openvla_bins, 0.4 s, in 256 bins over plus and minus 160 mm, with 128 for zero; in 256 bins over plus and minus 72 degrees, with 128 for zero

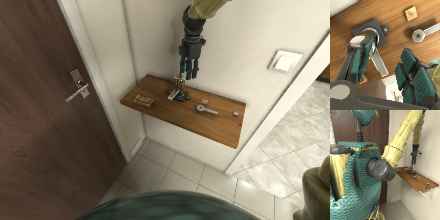R 111 -181 724, 1 69 73, 37 67 -64, 51. Base. Head -4 47. Camera 586, 0 -68 -73

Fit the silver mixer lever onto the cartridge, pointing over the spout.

146 146 117 128 78 76 117 128 128 128 128 128
